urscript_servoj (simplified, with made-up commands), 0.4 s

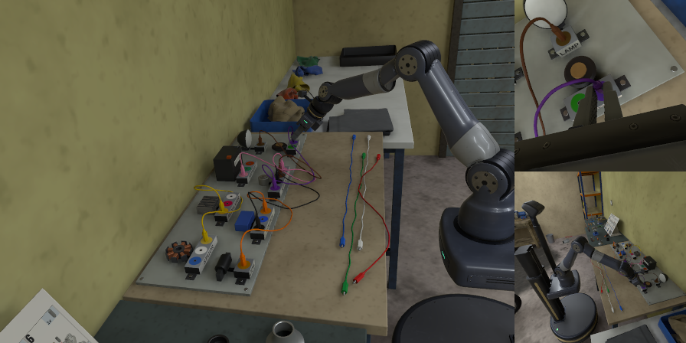R joints 34 46 64 24 35 -36, 653 -340 59, 63 -14 -77, -23 -97 -1, 12. Torso joints 392. Base. Camera 372 1089 684, 26 -85 -46, -96 -24 -11
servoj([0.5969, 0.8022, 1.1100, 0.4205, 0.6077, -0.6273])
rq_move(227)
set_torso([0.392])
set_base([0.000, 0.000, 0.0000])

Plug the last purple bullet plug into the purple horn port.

servoj([0.5966, 0.8178, 1.1208, 0.4352, 0.5843, -0.6456])
rq_move(254)
set_base([0.000, 0.000, 0.0002])
